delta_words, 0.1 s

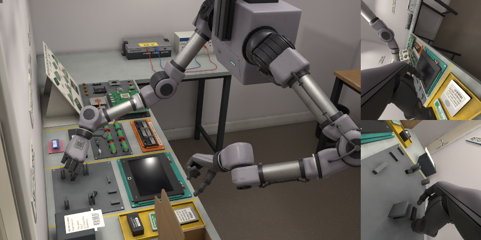R -357 949 1194, -41 91 -12, 9 -9 -99, 24, tips 15 19 124, 23 73 126, 5 43 75, -11 40 67, -27 37 60. L 82 842 1027, -55 82 -18, 32 0 -95, 49, tips 15 -3 125, 24 -90 126, 5 -43 75, -11 -40 67, -27 -38 60. Base. Camera 978, 3 51 86, 100 -5 0

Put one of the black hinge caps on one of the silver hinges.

R down 11t500500500i500501500m500500500r500500500l500500500 L right 0 open 1t500500500i500500500m500500500r500500500l500500500 B500500500
